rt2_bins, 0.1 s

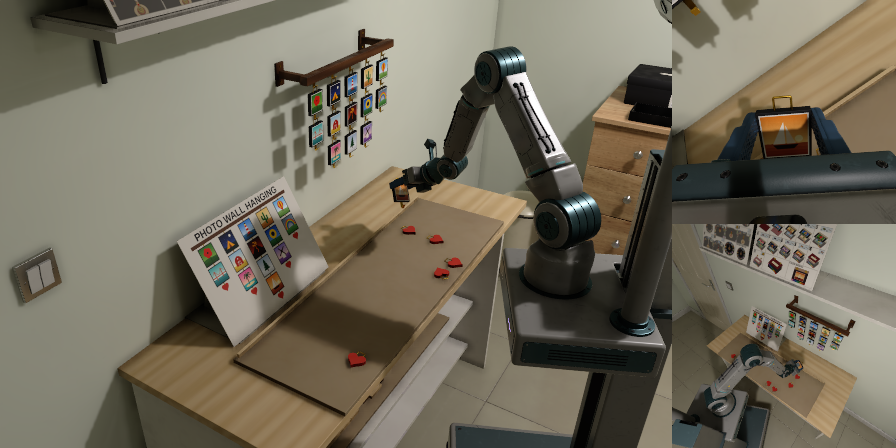R 447 -470 175, 64 -50 -59, -74 -61 -28, 57. Base. Camera 388 1290 1061, 13 -85 -50, -99 -14 -1

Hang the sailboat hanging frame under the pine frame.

0 147 123 135 101 119 147 146 128 128 128
